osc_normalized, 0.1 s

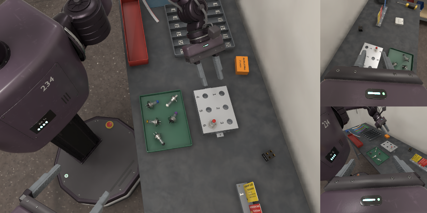R 323 -86 347, -13 88 -45, 99 16 2, 110. L 388 366 198, 65 -35 -68, -50 -87 -3, 43. Camera 503 -32 892, -25 31 -92, 81 59 -2

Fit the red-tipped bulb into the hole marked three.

[0.001, 0.002, 0.000, 0.000, 0.000, 0.000, -1.00, 0.035, -0.030, -0.140, 0.022, 0.041, -0.060, 0.49]
